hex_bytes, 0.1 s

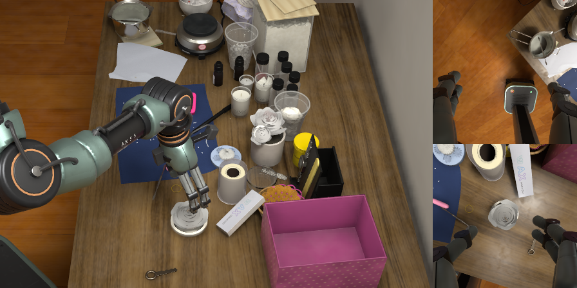R -29 1074 900, 14 99 2, 50 -6 -86, 83, tips 0 -50 145, 12 50 147, -12 49 147. L -336 880 1590, 0 100 0, 73 0 -69, 126, tips 0 75 145, 12 -74 147, -12 -74 147. Camera 1185, 2 73 69, 100 -3 0

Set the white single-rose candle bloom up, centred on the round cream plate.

7FD801799800800800565800800800800800800800800800800800800800800800000800800800800800800800800800
